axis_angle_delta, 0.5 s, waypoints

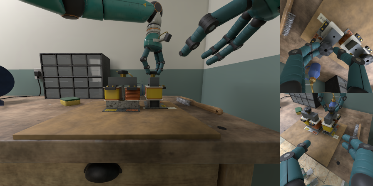R 449 -6 182, 48 67 -56, 81 -58 0, 85, tips 0 -51 145, 12 50 147, -12 51 147. L 596 146 163, -1 0 -100, -87 49 1, 34, tips 0 26 145, 12 -25 147, -12 -26 146. Base. Camera 184 35 117, 92 38 -12, 38 -92 0

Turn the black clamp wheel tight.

right position: 0.0 0.0 0.0; rotation: -0.35 0.41 -0.84 0.4; gripper: 8.5; thumb: 0.0 0.0 0.0; index: 0.0 0.0 0.0; middle: 0.0 0.1 0.0
left position: -0.1 0.0 0.0; rotation: 0.05 -0.02 1.00 1.8; gripper: 4.7; thumb: 0.0 0.6 0.1; index: 0.0 -0.7 0.0; middle: 0.0 -0.7 0.0
base: 0.0 0.1 0.0
